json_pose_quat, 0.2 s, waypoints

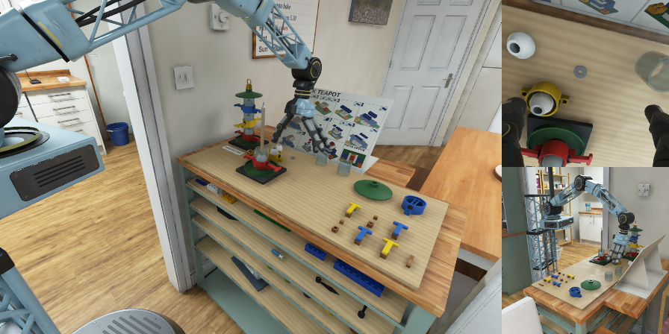R 786 -375 95, -15 2 -99, -14 -99 0, 152, tips 0 -90 177, 30 125 157, 0 91 178, -30 123 159. Camera -103 -609 471, 79 38 -48, 44 -90 1
{"arm": {"position": [0.786, -0.375, 0.095], "rotation": [0.004, -0.994, 0.070, 0.078], "gripper": 0.152, "thumb": [0.000, -0.090, 0.177], "index": [0.030, 0.125, 0.157], "middle": [0.000, 0.091, 0.178], "ring": [-0.030, 0.123, 0.159]}}

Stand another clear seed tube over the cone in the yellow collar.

{"arm": {"position": [0.786, -0.377, 0.095], "rotation": [0.005, -0.994, 0.081, 0.078], "thumb": [0.000, -0.089, 0.176], "index": [0.030, 0.124, 0.157], "middle": [0.000, 0.087, 0.178], "ring": [-0.030, 0.125, 0.157]}}
